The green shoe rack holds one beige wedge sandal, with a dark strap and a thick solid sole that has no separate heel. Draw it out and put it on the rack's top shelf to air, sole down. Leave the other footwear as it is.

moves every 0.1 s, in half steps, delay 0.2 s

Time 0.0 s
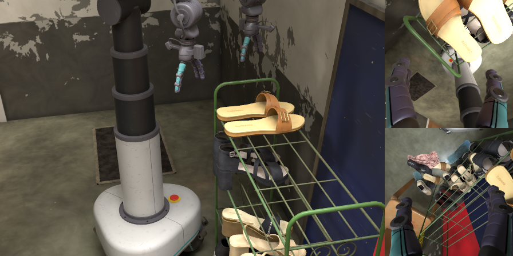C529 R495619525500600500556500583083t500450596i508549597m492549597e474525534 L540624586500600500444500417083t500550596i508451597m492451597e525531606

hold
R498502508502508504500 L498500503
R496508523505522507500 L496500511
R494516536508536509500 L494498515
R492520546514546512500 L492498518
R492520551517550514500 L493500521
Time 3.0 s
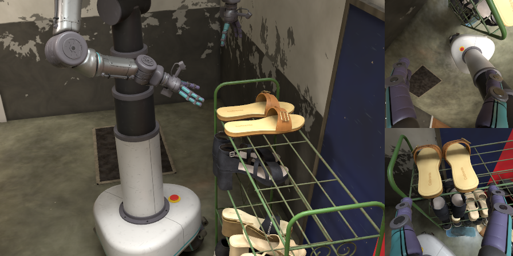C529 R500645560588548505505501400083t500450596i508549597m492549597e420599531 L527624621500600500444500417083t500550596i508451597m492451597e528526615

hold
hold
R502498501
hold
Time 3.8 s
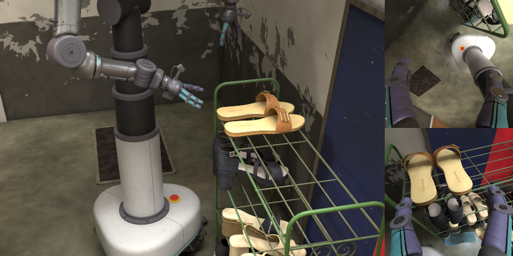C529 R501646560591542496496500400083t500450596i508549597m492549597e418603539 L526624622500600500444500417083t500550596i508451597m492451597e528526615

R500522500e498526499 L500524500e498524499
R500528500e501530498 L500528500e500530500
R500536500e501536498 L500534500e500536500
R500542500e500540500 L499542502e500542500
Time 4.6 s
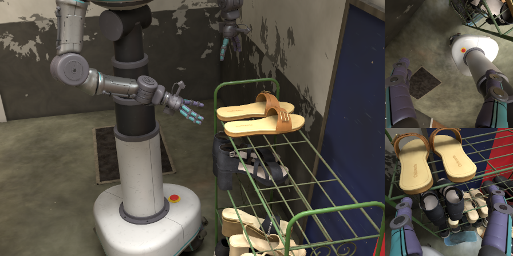C529 R501660560591542496496500400083t500450596i508549597m492549597e418615540 L527638622500600500444500417083t500550596i508451597m492451597e528538614

R500538500e498540499 L500538500e500538500
R498538499e498540499 L500538500e499538502
R497540501e500540500 L500540500e500540500
R499538502e501540498 L500538500e500538500
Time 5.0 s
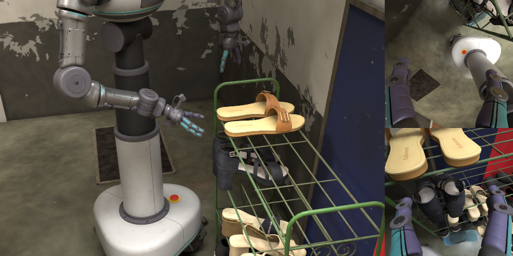C529 R501669559591542496496500400083t500450596i508549597m492549597e418624541 L527647622500600500444500417083t500550596i508451597m492451597e528548614

R500540500e500542500 L500540500e500540500
R500540500e500542500 L500540500e500540500
R500542500e500542500 L500540500e500542500
R500540500e501542498 L500540500e500540500
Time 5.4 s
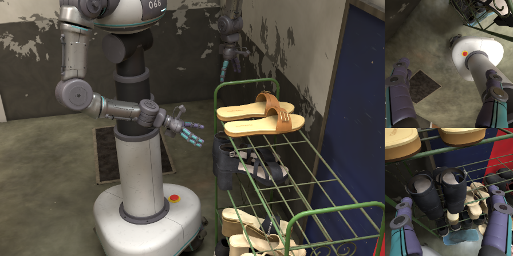C529 R501678560591542496496500400083t500450596i508549597m492549597e418633541 L527656622500600500444500417083t500550596i508451597m492451597e528557614

R500542500e500542500 L500542500e500544500
R500540500e500542500 L498542499e500542500
R500540500e500542500 L497540501e500540500
R500542500e500542500 L499542502e500542500
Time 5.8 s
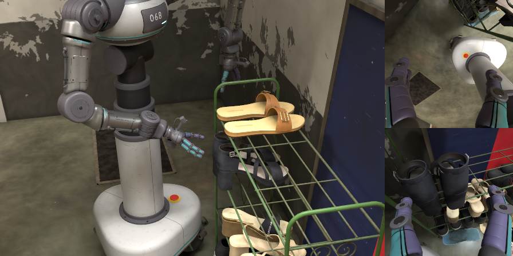C529 R501687560591542496496500400083t500450596i508549597m492549597e418642541 L527665622500600500444500417083t500550596i508451597m492451597e528566614

R500542500e500542500 L500542500e500542500
R500540500e500542500 L500540500e500540500
R500538500e500540500 L500538500e499538502
R500538500e500540500 L500538500e500538500
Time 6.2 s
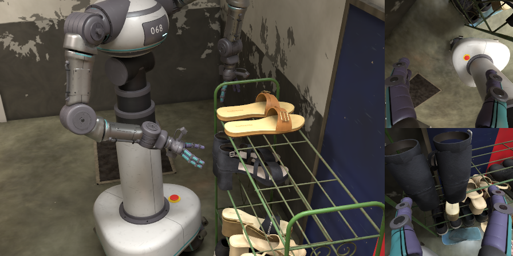C529 R501696560591542496496500400083t500450596i508549597m492549597e418651541 L526674622500600500444500417083t500550596i508451597m492451597e528575614

R500540500e501540498 L500538500e500540500
R500542500e500542500 L500542500e500542500
R500542500e500542500 L500542500e500542500
R500542500e500542500 L500542500e500542500
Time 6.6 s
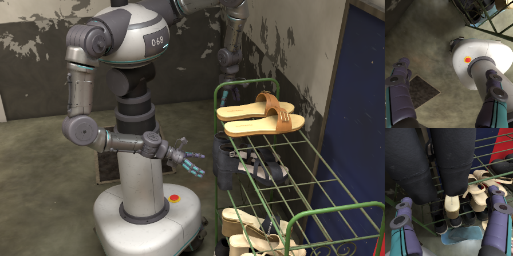C529 R501705560591542496496500400083t500450596i508549597m492549597e418660541 L527683622500600500444500417083t500550596i508451597m492451597e528584614

R500542500e500542500 L500542500e500544500
R500540500e498542499 L500540500e500542500
R500540500e498542499 L500540500e500540500
R498544499e500542500 L500544500e500544500
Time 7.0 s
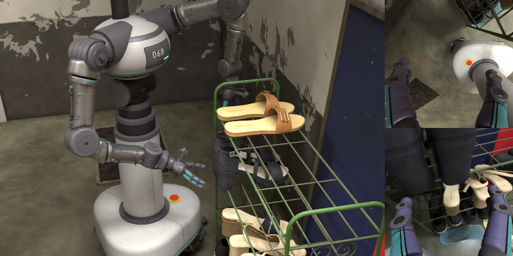C529 R501714560591542496496500400083t500450596i508549597m492549597e418669541 L527692622500600500444500417083t500550596i508451597m492451597e528593614

R499542502e500542500 L500544500e500544500
R499542502e500542500 L500542500e500542500
R500540500e500542500 L499538502e500540500
R500540500e500540500 L499538502e500540500
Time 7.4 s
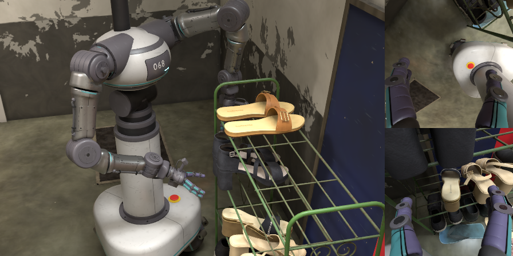C529 R501723560591542496496500400083t500450596i508549597m492549597e418678541 L527701622500600500444500417083t500550596i508451597m492451597e528602614

R500540500e500540500 L500540500e500542500
R500540500e500540500 L500542500e500542500
R500540500e500542500 L500540500e500542500
R500540500e500542500 L500540500e500540500
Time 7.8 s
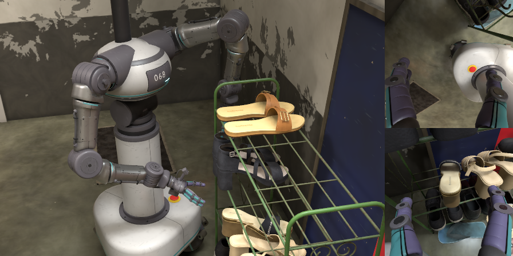C529 R501732560591542496496500400083t500450596i508549597m492549597e418687541 L527710622500600500444500417083t500550596i508451597m492451597e528611614

R500536500e499540497 L500536500e499536502
R500530500e498538495 L500530500e498530503
R500524500e498532495 L500524500e498524503
R500518500e499522497 L500518500e499518502
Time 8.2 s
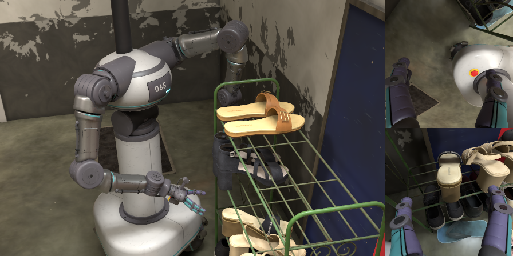C529 R501740560591542496496500400083t500450596i508549597m492549597e418696540 L527718622500600500444500417083t500550596i508451597m492451597e528620614

R500510500e501512498 L500510500
hold
hold
R503502499
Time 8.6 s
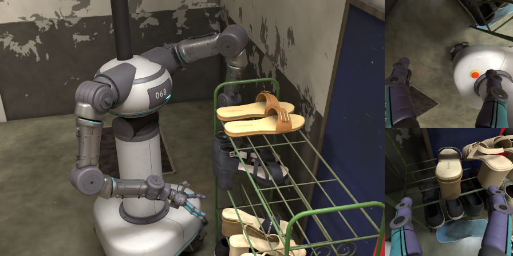C529 R501743560591542496496500400083t500450596i508549597m492549597e417701540 L527722622500600500444500417083t500550596i508451597m492451597e528623615

R522512498500502509500t500504500i500496500m500496500
R540524498501502519500t500505500i500495500m500495500
R553530496502502522500t500505500
R560528495501502523500t500504501i500498501m500498501
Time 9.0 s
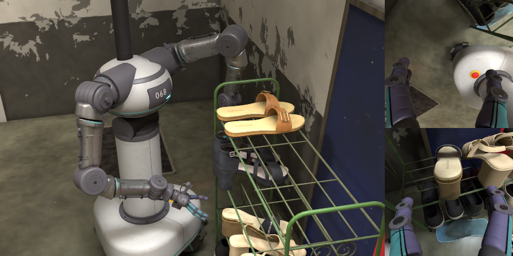C529 R504745559589546495495500400083t500452596i508547597m492547597e420701539 L527722622500600500444500417083t500550596i508451597m492451597e528623615

R562522496501502523500t500518502i500486502m500486502
R560516495502500522500t500501500i500499500m500499500
R558510496502500517500t500511501i500491501m500491501
R555508497501500514500t500492498i500505498m500505498
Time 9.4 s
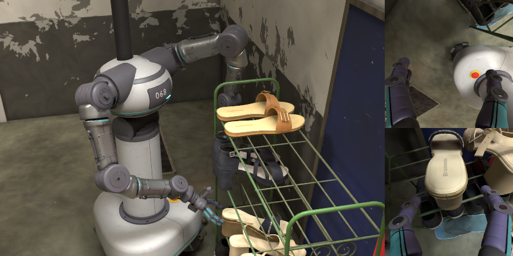C529 R517751558579560495494500400063t500464598i508538599m492538599e436700539 L527722622500600500444500417083t500550596i508451597m492451597e528624615

R548508497501500510500
R540510498502500505500
R532510500
R526510499
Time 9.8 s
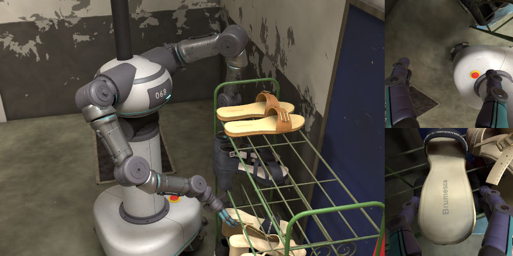C529 R528753558574568496494500400071t500458597i508541597m492541597e451696541 L527722622500600500444500417083t500550596i508451597m492451597e528624615

R516506500i500501500
hold
hold
hold
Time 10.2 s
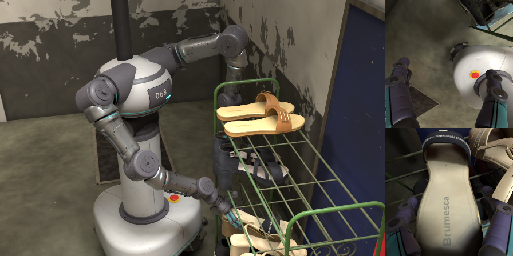C529 R533755558573568496494500400074t500457596i508542597m492542597e457694546 L527722622500600500444500417083t500550596i508451597m492451597e528624615

R500500500499500502500t500502500i500499500m500498500
Rt500505500i500495500m500495500
Rt500505500m500495500
Ri500495500m500495500
Rt500502500i500495500m500494500
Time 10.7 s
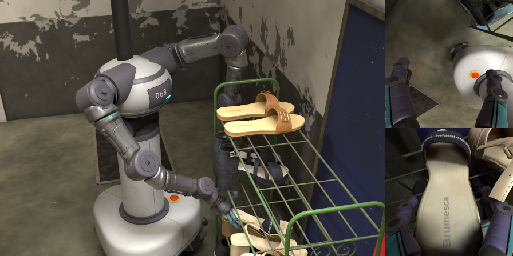C529 R533755557573568495494500400070t500459596i508541597m492540597e457694546 L527722622500600500444500417083t500550596i508451597m492451597e528624615

Rt500502500i500495500m500494500
Rt500502500i500495500m500494500
Rt500503500i500495500m500495500
Rt500504500i500495500m500494500
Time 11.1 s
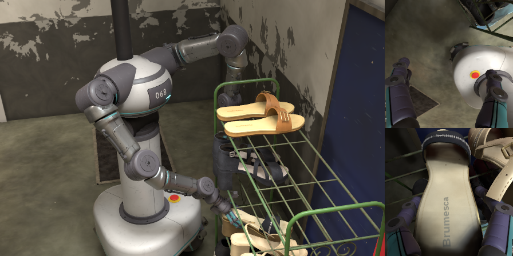C529 R533755557573568495494500400060t500462596i508534597m492534597e457694546 L527722622500600500444500417083t500550596i508451597m492451597e528624615

Rt500504500i500495500m500495500
Rt500504500i500495500m500499500
Rt500506500m500495500
Rt500523496i500483497m500482497
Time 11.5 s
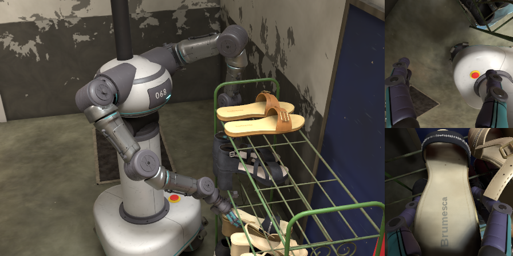C529 R533755557573568495494500400051t500466596i508529597m492529597e457694546 L527722622500600500444500417083t500550596i508451597m492451597e528624615

Rt500536488i500472492m500471492
R498498499t500539484i500469489m500468489
R493494501500500496500t500539483i500467487m500467487
R488486500499500490500i500467487m500466486
R486482501500500488500t500537483m500467487
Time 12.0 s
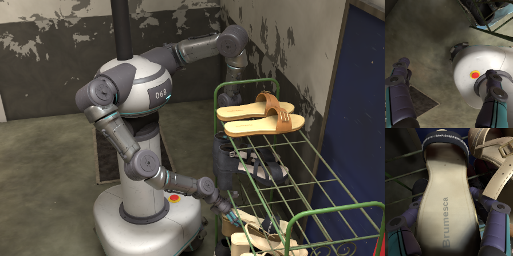C529 R533755557573568495494500400044t500471595i508527597m492526597e457694546 L527722622500600500444500417083t500550596i508451597m492451597e528624615

R486484501500500488500i500469488m500469487
R491490500
R497494501
hold
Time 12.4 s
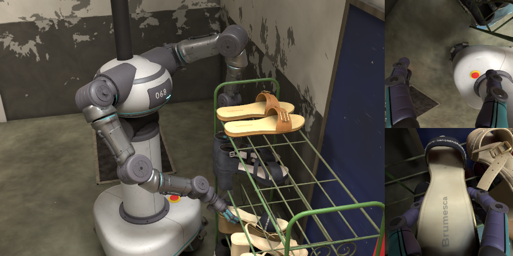C529 R530752558578563495494500400040t500472595i508524597m492524596e452696543 L527722622500600500444500417083t500550596i508451597m492451597e528624615

hold
R471498502e467512493
R441498503499500497500
R427496503
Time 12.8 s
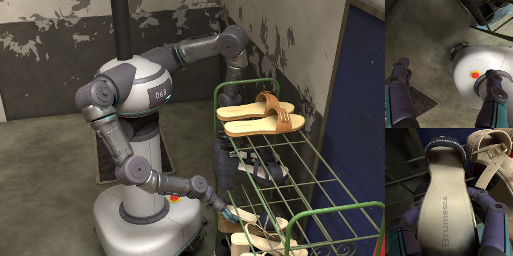C529 R530751558578562495494500400040t500472595i508524597m492523596e451697543 L527722622500600500444500417083t500550596i508451597m492451597e528624615

R423496502
R417498501501496498500
R412498496501490498500
R409496490500482500500
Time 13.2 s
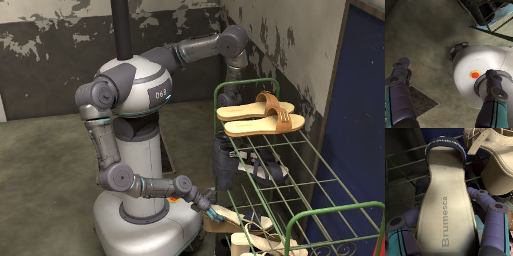C529 R515751558579562495494499400040t500472595i508524597m492523596e437700538 L527722622500600500444500417083t500550596i508451597m492451597e528624615

R406494484500478500500
R406494479500472500500
R406494475500468500500
R415494472498466499500
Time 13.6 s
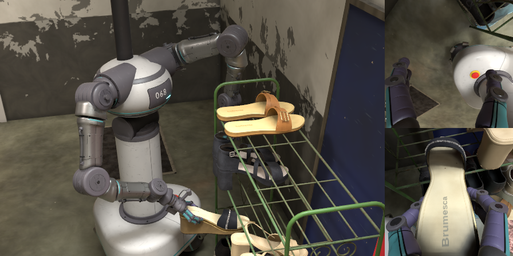C529 R496750556579561504505500400040t500472595i508524597m492523596e421696530 L527722622500600500444500417083t500550596i508451597m492451597e528624615

R425490469500466500500
R437472462500468500500
R447450452501472498500
R470428447501482498500
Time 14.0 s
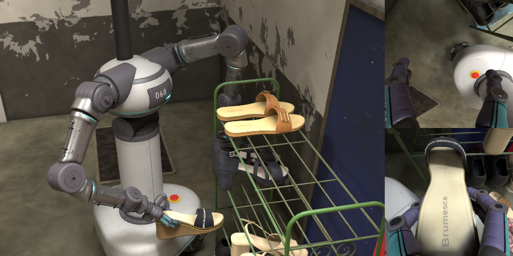C529 R477749551575562523530500404040t500472595i508524597m492523596e407686522 L527722622500600500444500417083t500550596i508451597m492451597e528624615

R492412445500490500500
R506406444
R511404444
R512402447501502498500
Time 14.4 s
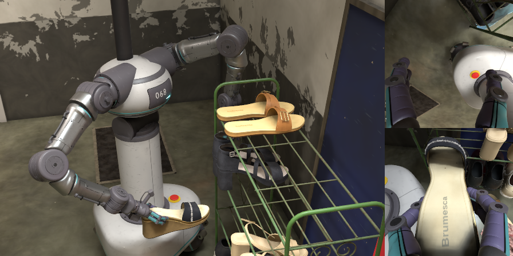C529 R470735540571562534544500410040t500472595i508524597m492523596e401670513 L527722622500600500444500417083t500550596i508451597m492451597e528624615

R512402447
R512402447
R512404447500502500500
R510404446
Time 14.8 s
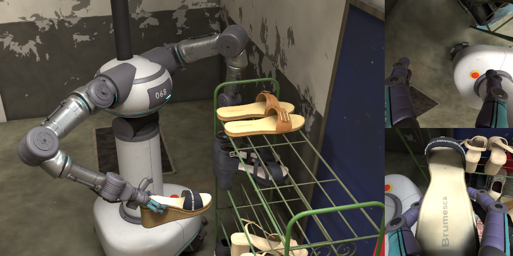C529 R472714528571561534543500410040t500472595i508524597m492523596e398653509 L527722622500600500444500417083t500550596i508451597m492451597e528624615

R510402446
R510402446
R512404447501502498500
R510404446
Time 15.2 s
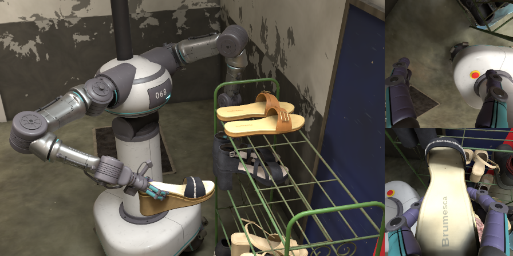C529 R474694516571562533542500409040t500472595i508524597m492523596e393645512 L527722622500600500444500417083t500550596i508451597m492451597e528624615

R510404446
R511402444
R513404445500502500500
R520406449
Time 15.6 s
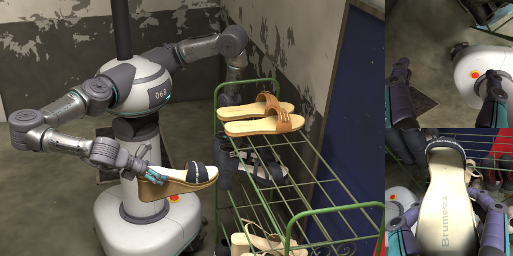C529 R476673504572561533542500409040t500472595i508524597m492523596e394644511 L527722622500600500444500417083t500550596i508451597m492451597e528624615

R534408457500504500500
R557420472500506500500
R581440491499506497500
R596464508499508497500
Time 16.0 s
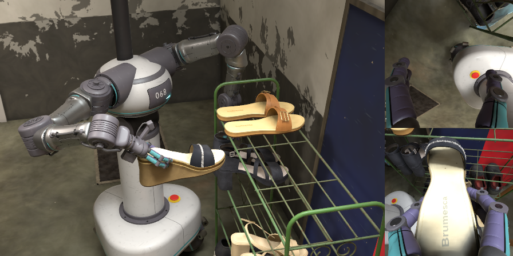C529 R481653493572562532540500408040t500472595i508524597m492523596e405645506 L527722622500600500444500417083t500550596i508451597m492451597e528624615

R604486524500508500500
R605498534500508500500
R604502536501508498500
R602504535501508498500
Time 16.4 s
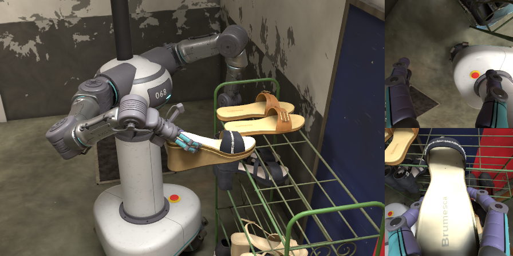C529 R500644494574562528535500406040t500472595i508524597m492523596e424644502 L527722622500600500444500417083t500550596i508451597m492451597e528624615

R602504535500508500500
R602506535500508500500
R596510534500508500500
R575524526498506503500
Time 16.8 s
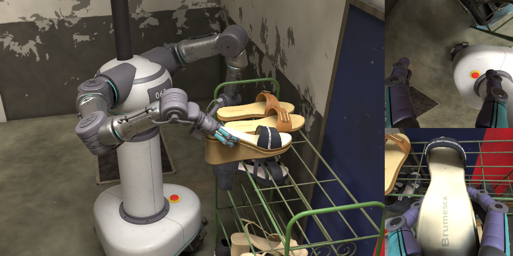C529 R523646502575562523530500404040t500472595i508524597m492523596e442642504 L527722622500600500444500417083t500550596i508451597m492451597e528624615

R554534519498504508500
R531536511497502510500
R516532504497502510500e520512514
R506518501
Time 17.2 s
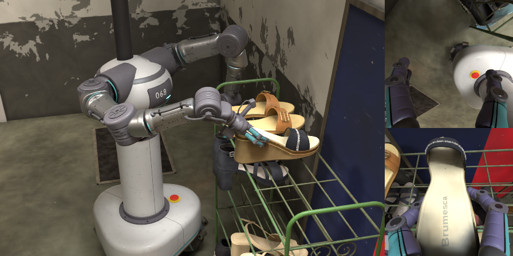C529 R540651507574564519525500403040t500472595i508524597m492523596e457640511 L527722622500600500444500417083t500550596i508451597m492451597e528624615

R502506501
hold
hold
R498498499t500530490i500476492m500476492
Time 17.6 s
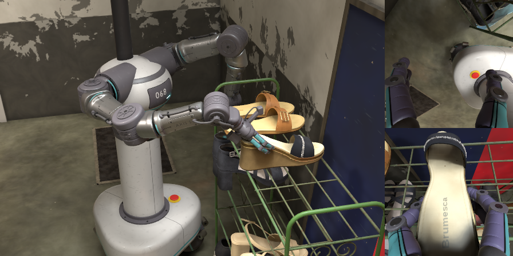C529 R542655508571568518524500403040t500472595i508524597m492523596e460642513 L527722622500600500444500417083t500550596i508451597m492451597e528624615

Rt500511499i500491499m500491499
Rt500499500i500501500m500500501
R497500501m500501500
hold
R498498499t500501500i500499500m500500499
R498498499t500499500i500502500m500501500
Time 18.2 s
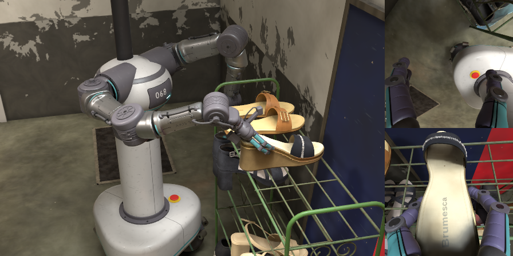C529 R542655508571568518525500403046t500469595i508526597m492526597e459642512 L527722622500600500444500417083t500550596i508451597m492451597e528624615

R494496499t500496500i500507500m500507500
R481482496t500492501i500511500m500512500
R467464493t500489501i500512500m500513500
R456450489i500510500m500510500
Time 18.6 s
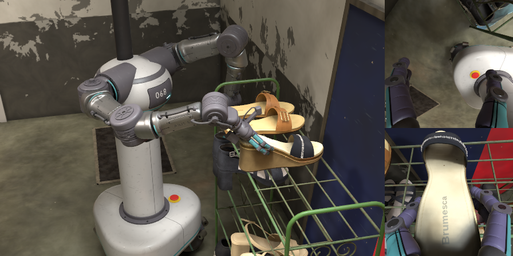C529 R541655508571568518524500403054t500465595i508531597m492531597e459642512 L527722622500600500444500417083t500550596i508451597m492451597e528624615

R450442488t500496500
R445438487t500500499
R445438487t500501500
R450446488e473482491
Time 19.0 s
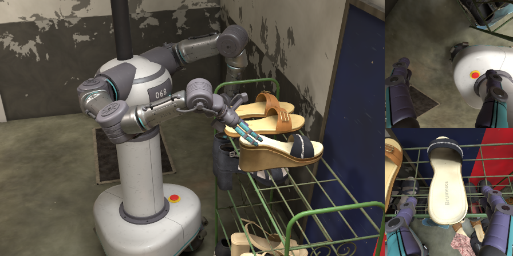C529 R531644505571568518524500403075t500456596i508542597m492542597e452638509 L527722622500600500444500417083t500550596i508451597m492451597e528624615

R459454488e480488495
R470464492
R478474494
R488486498
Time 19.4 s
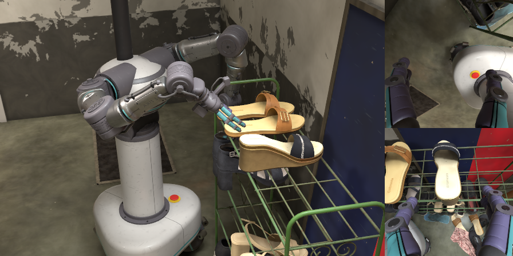C529 R521633503571568518524500403075t500457596i508543597m492543597e445634507 L527722622500600500444500417083t500550596i508451597m492451597e528624615

hold
hold
hold
hold
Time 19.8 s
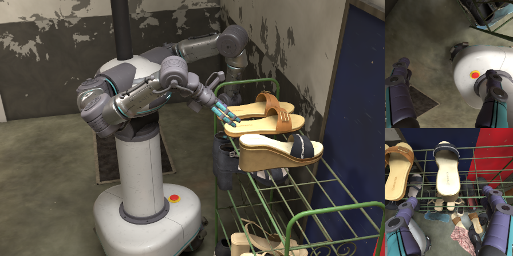C529 R519630502571568518524500403075t500457596i508543597m492543597e444632506 L527722622500600500444500417083t500550596i508451597m492451597e528624615

hold
hold
hold
hold
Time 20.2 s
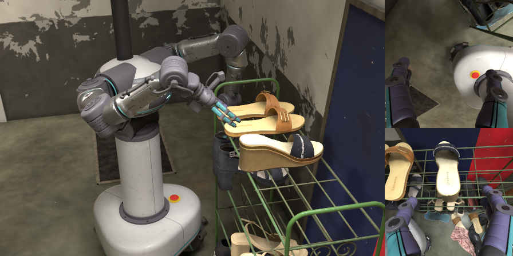C529 R519630502571568518524500403075t500457596i508543597m492543597e444632507 L527722622500600500444500417083t500550596i508451597m492451597e528624615

hold
hold
hold
hold
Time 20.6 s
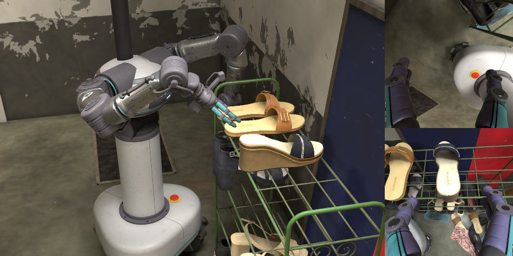C529 R519630502571568518524500403075t500457596i508543597m492543597e444632507 L527722622500600500444500417083t500550596i508451597m492451597e528624615

done
